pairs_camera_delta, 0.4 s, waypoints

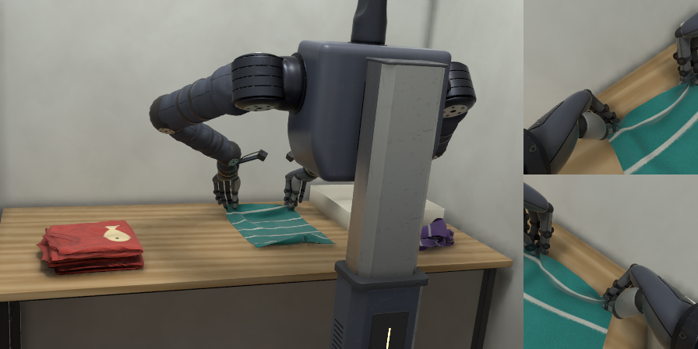R 85 89 1996, -26 94 22, -40 -31 86, 0, tips 14 34 125, 21 48 125, 4 50 125, -13 47 122, -28 49 110. L -85 90 1944, 9 94 32, 21 30 -93, 0, tips 14 -39 126, 23 -50 126, 4 -51 125, -13 -47 122, -28 -49 110. Base. Camera 610, 7 -97 -24

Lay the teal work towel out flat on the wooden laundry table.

R: position x=-8 y=-3 z=+21 rotation rx=+0.6 ry=+0.8 rz=-0.9 grip=-1 thumb thumb_x=+3 thumb_y=+19 thumb_z=-6 index index_x=-1 index_y=-8 index_z=-4 middle middle_x=+0 middle_y=-4 middle_z=-2 ring ring_x=+0 ring_y=+0 ring_z=+0 little little_x=+0 little_y=+0 little_z=+0 | L: position x=-8 y=-4 z=+25 rotation rx=+0.1 ry=-0.6 rz=+0.8 thumb thumb_x=+2 thumb_y=-18 thumb_z=-7 index index_x=-3 index_y=+11 index_z=-4 middle middle_x=+0 middle_y=+4 middle_z=-2 ring ring_x=+0 ring_y=+0 ring_z=+0 little little_x=+0 little_y=+0 little_z=+0 | base forward=+0 left=+0 turn_left=+0.0
